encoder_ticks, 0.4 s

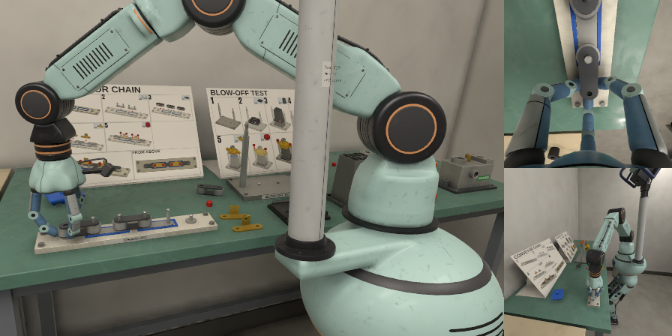R joints -64 52 74 -8 54 -78, 246 548 29, -1 -5 -100, -85 53 -1, 21, tips 0 -17 145, 18 10 146, -15 9 145. Torso joints 290. Base. Camera -490 492 394, 86 -40 -31, -40 -91 7
1316,2642,2891,1952,2658,1156,21,0,-17,145,18,10,146,-15,9,145,290,0,0,2048

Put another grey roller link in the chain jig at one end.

1316,2644,2890,1952,2659,1157,28,0,-20,146,20,12,146,-18,11,145,290,0,0,2048
